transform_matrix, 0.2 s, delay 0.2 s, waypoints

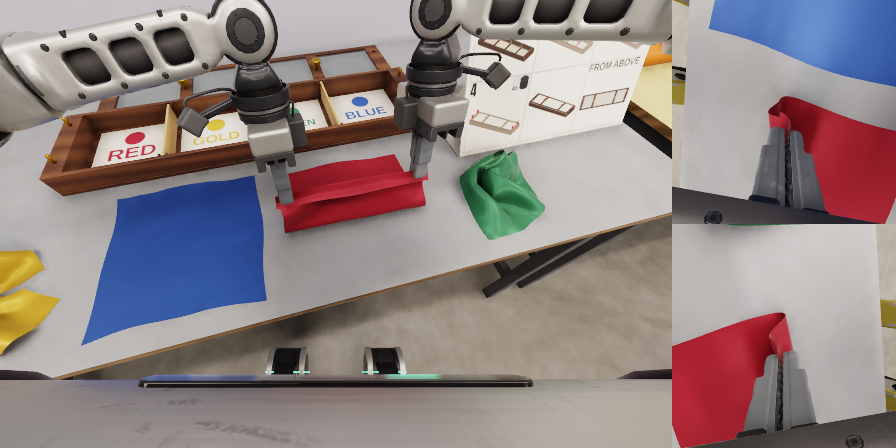R 419 -137 83, -27 -7 -96, -93 -25 28, 2. L 366 79 83, -28 -7 -96, 93 25 -29, 2. Base. Head 0 58. Camera 109 0 406, 53 0 -85, 0 -100 0
right matrix: 0.255 -0.927 -0.274 0.419 -0.967 -0.245 -0.071 -0.137 -0.001 0.283 -0.959 0.083; gripper: 0.002
left matrix: -0.256 0.926 -0.277 0.366 0.967 0.245 -0.073 0.079 0.001 -0.287 -0.958 0.083; gripper: 0.002
base: 0.000 0.000 0.000
head: -0.001 1.013

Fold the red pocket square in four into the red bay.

right matrix: 0.256 -0.899 -0.355 0.456 -0.967 -0.238 -0.094 -0.129 0.000 0.367 -0.930 0.071; gripper: 0.001
left matrix: -0.256 0.899 -0.355 0.402 0.967 0.238 -0.094 0.087 0.000 -0.367 -0.930 0.071; gripper: 0.001
